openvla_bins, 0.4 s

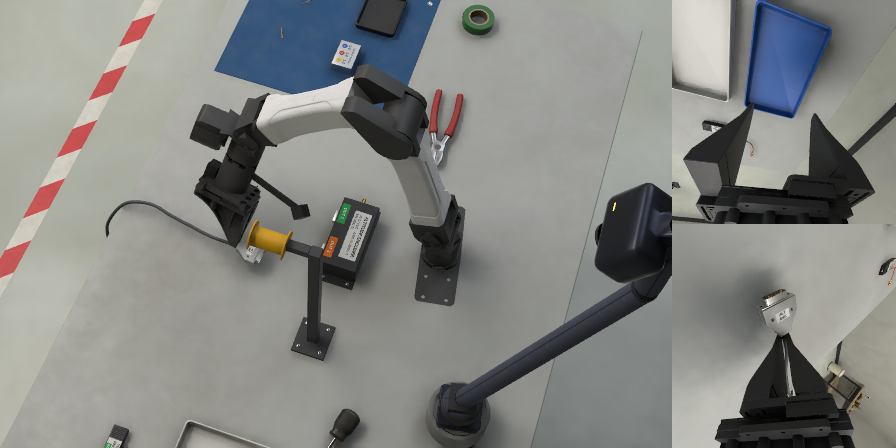R -172 27 1929, -38 81 44, -27 35 -89, 7. L -239 458 1603, -4 47 88, -24 85 -46, 75. Camera 1742, 3 -49 -87

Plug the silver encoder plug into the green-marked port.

175 88 155 129 121 121 0 128 128 128 128 128 128 255
